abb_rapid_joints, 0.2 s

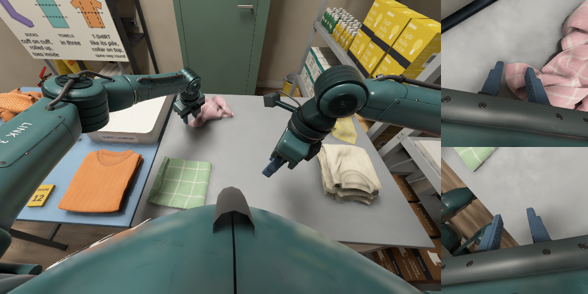R joints 80 49 -81 128 89 -80 17, 346 -106 991, -1 26 -96, 87 -47 -13, 40. L joints 81 11 -106 45 79 -64 -91, 652 157 853, 26 15 -95, 73 -68 9, 36. Torso joints 428. Base. Head 3 51. Camera 105 4 1350, 63 3 -78, 5 -100 0
T_ROB_R: MoveAbsJ [79.8,48.8,-81.0,127.7,88.9,-80.2,17.4], vmax, fine, tool0;
T_ROB_R: g_MoveTo 40.0;
T_ROB_L: MoveAbsJ [80.8,11.0,-106.4,45.2,78.9,-64.2,-90.8], vmax, fine, tool0;
T_ROB_L: g_MoveTo 36.2;
Set_torso [428.0];
Set_base [0.0,0.0,0.0];
Set_head [3.0,51.1];

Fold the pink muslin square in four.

T_ROB_L: MoveAbsJ [79.9,10.4,-106.5,44.3,78.5,-63.6,-90.8], vmax, fine, tool0;
Set_base [0.0,-0.2,0.0];
